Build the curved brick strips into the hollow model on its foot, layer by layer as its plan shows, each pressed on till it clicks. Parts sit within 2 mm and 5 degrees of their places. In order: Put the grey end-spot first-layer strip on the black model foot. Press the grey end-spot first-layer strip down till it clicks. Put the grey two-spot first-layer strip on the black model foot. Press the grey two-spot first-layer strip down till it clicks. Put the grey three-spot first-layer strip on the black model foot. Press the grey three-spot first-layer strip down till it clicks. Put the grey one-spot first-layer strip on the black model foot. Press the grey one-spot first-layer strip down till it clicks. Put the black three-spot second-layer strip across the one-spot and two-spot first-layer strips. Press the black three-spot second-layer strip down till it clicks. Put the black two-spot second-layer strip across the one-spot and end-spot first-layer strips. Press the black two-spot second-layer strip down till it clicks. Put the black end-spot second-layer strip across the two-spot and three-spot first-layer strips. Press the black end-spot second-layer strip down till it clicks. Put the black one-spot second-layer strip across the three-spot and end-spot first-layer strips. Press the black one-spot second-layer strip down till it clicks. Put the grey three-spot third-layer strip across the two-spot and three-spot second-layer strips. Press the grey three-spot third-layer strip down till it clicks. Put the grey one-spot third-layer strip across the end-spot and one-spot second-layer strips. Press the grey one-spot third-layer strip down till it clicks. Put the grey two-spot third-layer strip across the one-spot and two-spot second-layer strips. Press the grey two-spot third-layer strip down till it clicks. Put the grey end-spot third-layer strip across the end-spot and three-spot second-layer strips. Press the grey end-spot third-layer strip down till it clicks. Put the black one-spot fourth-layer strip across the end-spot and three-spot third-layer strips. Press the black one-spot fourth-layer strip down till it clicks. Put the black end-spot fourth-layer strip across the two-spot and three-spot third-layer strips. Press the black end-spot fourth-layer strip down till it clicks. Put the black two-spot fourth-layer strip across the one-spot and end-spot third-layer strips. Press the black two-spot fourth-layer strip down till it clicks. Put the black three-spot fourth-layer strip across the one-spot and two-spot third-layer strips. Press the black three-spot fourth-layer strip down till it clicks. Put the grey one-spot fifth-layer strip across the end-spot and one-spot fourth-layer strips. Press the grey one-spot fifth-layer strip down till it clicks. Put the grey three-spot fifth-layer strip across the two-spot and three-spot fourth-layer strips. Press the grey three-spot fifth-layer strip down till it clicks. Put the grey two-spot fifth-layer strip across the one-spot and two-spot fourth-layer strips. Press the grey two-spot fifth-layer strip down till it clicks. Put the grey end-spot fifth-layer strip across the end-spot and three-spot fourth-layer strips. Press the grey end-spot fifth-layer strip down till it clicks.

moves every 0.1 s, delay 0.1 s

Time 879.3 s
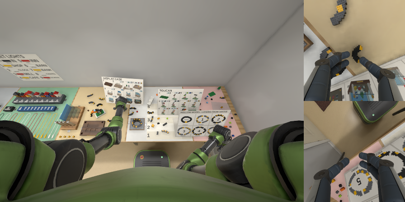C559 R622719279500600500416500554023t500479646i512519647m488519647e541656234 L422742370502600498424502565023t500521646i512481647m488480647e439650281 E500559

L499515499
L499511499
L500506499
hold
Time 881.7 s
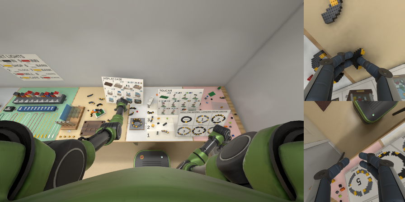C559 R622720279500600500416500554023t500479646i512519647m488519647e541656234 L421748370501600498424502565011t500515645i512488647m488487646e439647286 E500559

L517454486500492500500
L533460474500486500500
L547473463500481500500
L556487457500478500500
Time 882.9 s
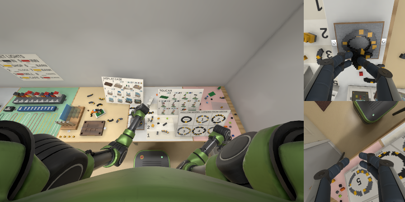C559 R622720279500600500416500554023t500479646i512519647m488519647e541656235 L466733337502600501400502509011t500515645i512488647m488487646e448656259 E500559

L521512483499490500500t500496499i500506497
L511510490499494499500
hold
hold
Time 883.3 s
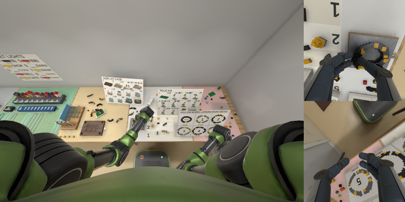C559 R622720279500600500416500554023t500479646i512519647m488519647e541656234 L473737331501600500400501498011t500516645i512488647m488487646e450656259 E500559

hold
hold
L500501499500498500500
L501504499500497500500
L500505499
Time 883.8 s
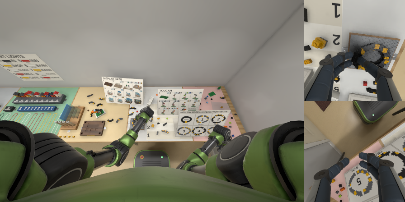C559 R622720279500600500416500554023t500479646i512519647m488519647e541656235 L473737331502600500400502497011t500516646i512488647m488487646e450655259 E500559

L500506499
L498505499
L498504500
L497503500
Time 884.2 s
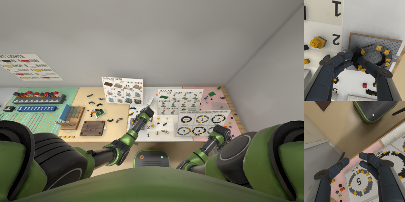C559 R622720279500600500416500554023t500479646i512519647m488519647e541656234 L473739331502600500400502494011t500516646i512488647m488487646e450655260 E500559

L498502500
L498502500
hold
L500501499
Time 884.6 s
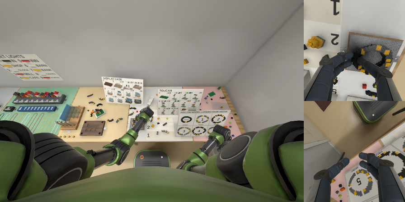C559 R622720279500600500416500554023t500479646i512519647m488519647e541656235 L473740331502600500400502494011t500516646i512489647m488487646e451655260 E500559

hold
L500500499
hold
hold
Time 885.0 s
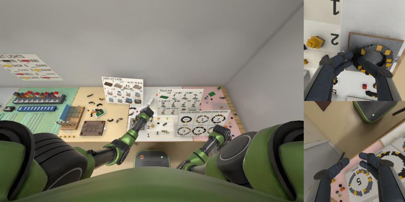C559 R622720279500600500416500554023t500479646i512519647m488519647e541656235 L473740331502600500400502494011t500516646i512489647m488487646e451655261 E500559

Lt500497499i500502499m500502499
Lt500501500i500501500m500501500
Lt500502500i500499500m500498500
Lt500503500i500497500m500497500
Lt500504500i500496500m500495500
Lt500503500
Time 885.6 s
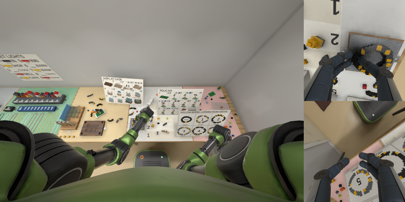C559 R622720279500600500416500554023t500479646i512519647m488519647e541656235 L473740331502600500400502494014t500518646i512487647m488486646e451655261 E500559

Lt500501500i500496500
hold
L499498499t500499500m500499500
L499496499
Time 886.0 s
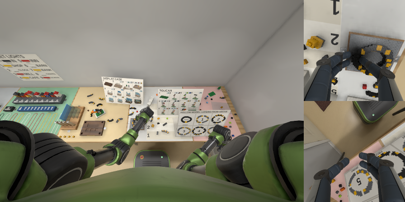C559 R622720279500600500416500554023t500479646i512519647m488519647e541656235 L473740331502600500400502494021t500520646i512483647m488482646e451655261 E500559

L499494499
L499492499
L498492499
L495493499
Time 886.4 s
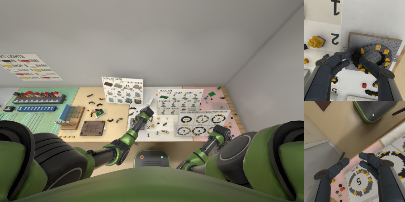C559 R622720279500600500416500554023t500479646i512519647m488519647e541656235 L473739331502600500400502494021t500520646i512482647m488482646e450655260 E500559

L494496499
hold
hold
hold
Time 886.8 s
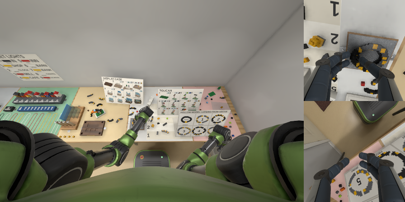C559 R622720279500600500416500554023t500479646i512519647m488519647e541656235 L471737331502600500400502494021t500520646i512482647m488482646e450656259 E500559

hold
L493499499
L486499498
L484500498
L486502498
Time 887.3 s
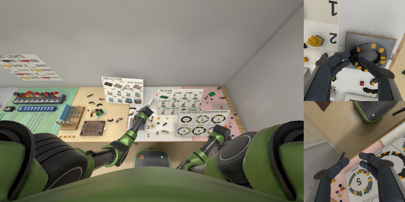C559 R622720279500600500416500554023t500479646i512519647m488519647e541656234 L470737331502600500400502494021t500520646i512482647m488482646e449656258 E500559

L491504499
L496506499
L499510499
L500513499
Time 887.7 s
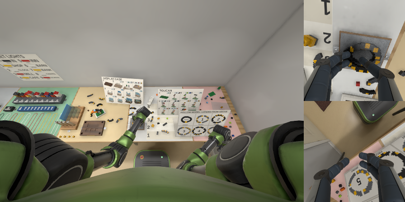C559 R622720279500600500416500554023t500479646i512519647m488519647e541656235 L466738331502600500400502495021t500520646i512482646m488482646e448656257 E500559

L499516499i500498501
L498517499m500498502
L497517499500499501500i500496503m500496503
L496515499i500494504m500495504
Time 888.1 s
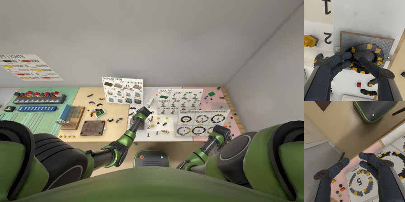C559 R622720280500600500416500554023t500479646i512519647m488519647e540656236 L467740332503600500400503495018t500520646i512485644m488485644e448656260 E500559

L495509499i500493505m500493505
L495503499i500492505m500492505
L496500499i500491506m500492506
Li500491505m500492505
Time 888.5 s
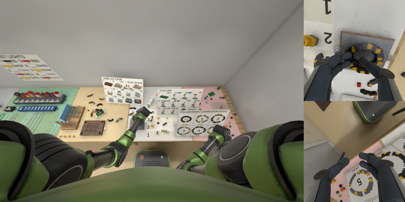C559 R622720280500600500416500554023t500479646i512519647m488519647e540656236 L466739332503600501400503494019t500520646i512484645m488484645e448656259 E500559

L499506499
L500512499
L500516499i500493502m500494502
L499519499
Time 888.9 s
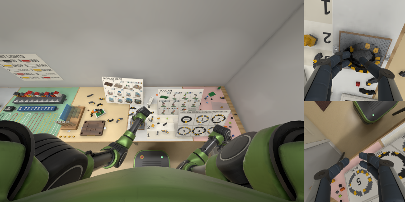C559 R622719280500600500416500554023t500479646i512519647m488519647e541656235 L466738332503600500400503494021t500520646i512482647m488482647e448656258 E500559

L498519499
L497517499i500490503m500491503
L497510499i500489504m500490504
L497504499i500488505
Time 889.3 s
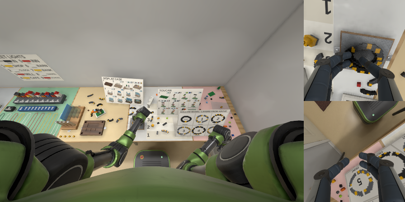C559 R622720280500600500416500554023t500479646i512519647m488519647e540656236 L466739333504600501400504494018t500520646i512485645m488484645e447656260 E500559

L498499499i500488505m500489505
L502496499i500488504
L511495500
L519496500i500492502
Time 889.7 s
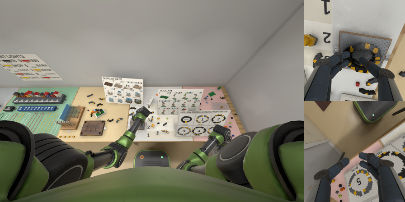C559 R622719279500600500416500554023t500479646i512519647m488519647e541656235 L466738331503600500400503494023t500520646i512479648m488480648e448656257 E500559

L518497500i500495502
Li500504499m500501499
Li500508497m500506497
Li500508497m500507497
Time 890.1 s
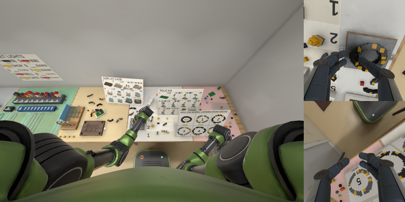C559 R622719279500600500416500554023t500479646i512519647m488519647e541656235 L471737331502600500400502494029t500520646i512473650m488474650e449656259 E500559

Li500505498
hold
hold
L495495500502496499500t500501500i500500499
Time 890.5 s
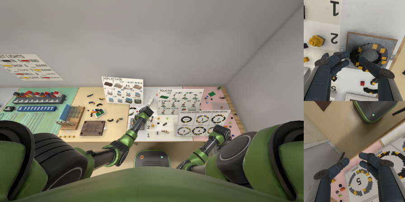C559 R622719279500600500416500554023t500479646i512519647m488519647e541656235 L472737331502600500400502494022t500520646i512481647m488481647e450656259 E500559

L490490500504489498500i500499500
L483488500506478497500i500499500
L477490500507467497500
L473494500507458496500
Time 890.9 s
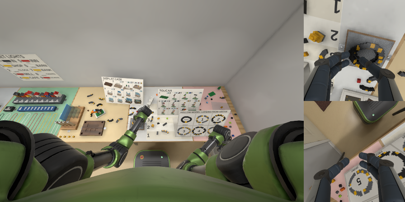C559 R622720279500600500416500554023t500479646i512519647m488519647e541656234 L469735331503600504401504484023t500521646i512480646m488481647e448656257 E500559

L470497501507453495500
L468499501507451493500
L468499501507450492500
L468499501507450492500
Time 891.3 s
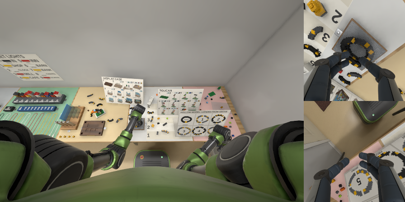C559 R622720279500600500416500554023t500479646i512519647m488519647e541656235 L460733332505599514422512439023t500521646i512480646m488481647e445656255 E500559

L468499501506450491500
L467500501504450491500
L467500502502450491500
L468500503501449491500
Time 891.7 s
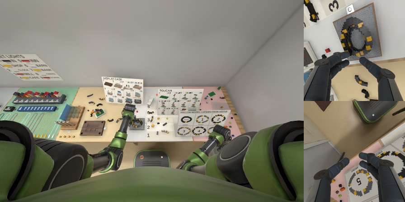C559 R622720279500600500416500554023t500479646i512519647m488519647e541656235 L450733333504597524468524408023t500521646i512480646m488481647e443657252 E500559

L468499503500449490500
L468499503498449490500
L468499502497450490500
L468499502496450491500
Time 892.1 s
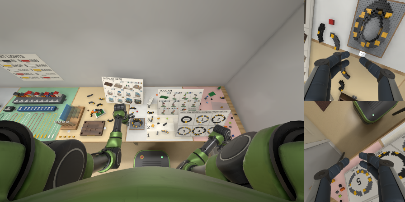C559 R622720279500600500416500554023t500479646i512519647m488519647e541656235 L439733334500597525527524407023t500521646i512480646m488481647e441657253 E500559

L468500502496450491500
L468500503496450491500
L468500503496450492500
L468499503496449492500
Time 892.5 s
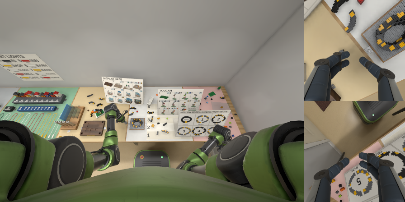C559 R622719279500600500416500554023t500479646i512519647m488519647e541656235 L428733335498598520575515436023t500521646i512480646m488481647e439656255 E500559

L467499503496449493500
L468499503497449493500
L468500502497449494500
L468500502497449494500
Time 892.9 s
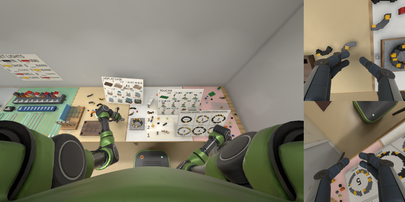C559 R622719279500600500416500554023t500479646i512519647m488519647e541656235 L418733337497599513599505487023t500521646i512480646m488481647e437656255 E500559

L468500502497449495500
L468499502497449496500
L469499502497449496500
L468500503497449497500
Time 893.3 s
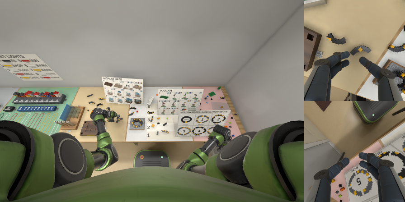C559 R622719279500600500416500554023t500479646i512519647m488519647e541656235 L407733338497600507590499544023t500521646i512480646m488481647e436656254 E500559

L468501503498449497500
L469504503497449498500
L471507502497450498500
L476511502497454499500
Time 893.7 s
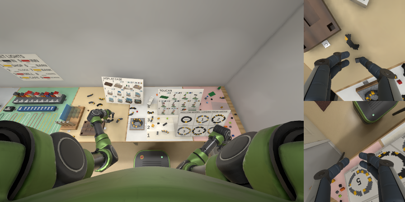C559 R622719279500600500416500554023t500479646i512519647m488519647e541656235 L397734339499600502551499586023t500521646i512480646m488481647e436656253 E500559

L482513502498461500500
L489513501498470500500
L495511500499478500500
hold
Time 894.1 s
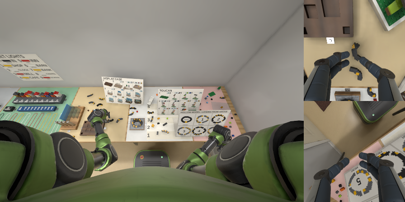C559 R622719279500600500416500554023t500479646i512519647m488519647e541656235 L390738340500600498506502600023t500521646i512480646m488481647e435656255 E500559

L500503499500494501500
hold
hold
hold
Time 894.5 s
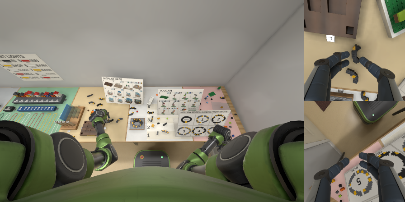C559 R622719279500600500416500554023t500479646i512519647m488519647e541656235 L389740340501600498494502600023t500521646i512480646m488481647e435656255 E500559

L500507499
L500514498
L500520498
L500520498
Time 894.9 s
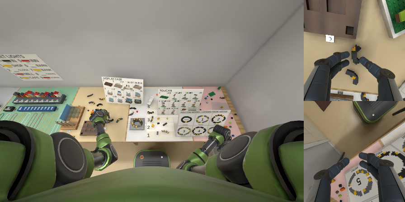C559 R622719279500600500416500554023t500479646i512519647m488519647e541656235 L389742340500600498494502600023t500521646i512480646m488481647e435656255 E500559

L500516499
L500511499
L500507499
hold
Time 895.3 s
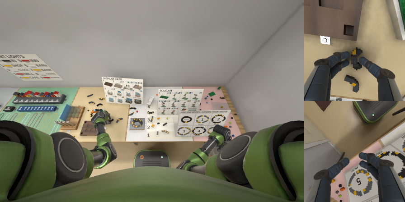C559 R622719279500600500416500554023t500479646i512519647m488519647e541656235 L389748339500600498495502600023t500521646i512480646m488481647e434656257 E500559

hold
hold
Lt500496500i500504500m500505500
Lt500495500i500505500
Lm500505500
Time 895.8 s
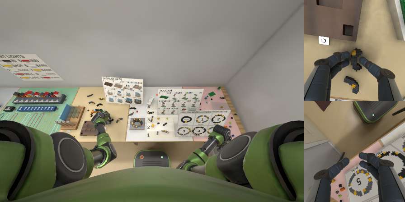C559 R622720279500600500416500554023t500479646i512519647m488519647e541656235 L389748340500600498494502600022t500520645i512481646m488482647e433656258 E500559

Lt500495500i500505500m500506500
Lt500495500i500505500m500505500
Lt500494500i500505500m500506500
Lt500499499i500502500m500500499
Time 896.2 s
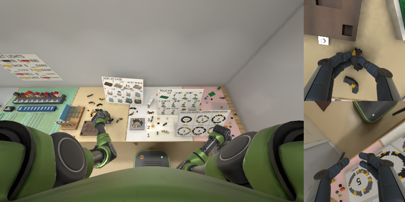C559 R622720279500600500416500554023t500479646i512519647m488519647e541656235 L389748340500600498494502600012t500516646i512487647m488487647e433656257 E500559

Lt500495498i500502499m500504498
Lt500494497i500503498
L501503498
L501505498m500505499
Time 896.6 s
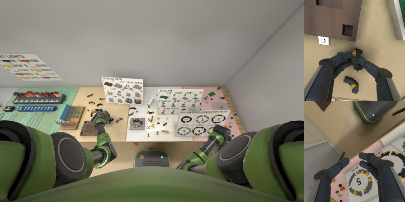C559 R622720279500600500416500554023t500479646i512519647m488519647e541656235 L389748340500600498494502600011t500515645i512488646m488488647e433656257 E500559

hold
hold
hold
hold
L501493497
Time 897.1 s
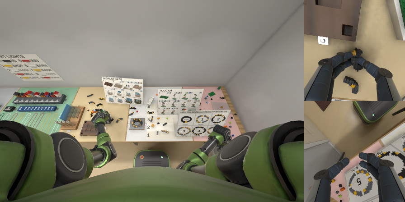C559 R622720279500600500416500554023t500479646i512519647m488519647e541656235 L389748340500600499494501600010t500515645i512487646m488488647e433656258 E500559

L503481497499502500500
L508466497500509500500
L517458497500518500500
L531462495500530500500
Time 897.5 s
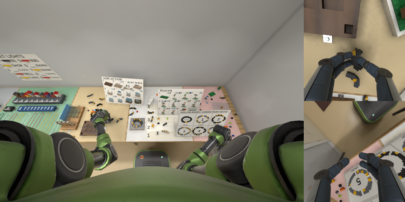C559 R622719279500600500416500554023t500479646i512519647m488519647e541656234 L391742339500600498499502600010t500515645i512487646m488488647e435656255 E500559

L544473494500539499500
L553485493500545499500
L556493493501548499500
L557498492501549499500
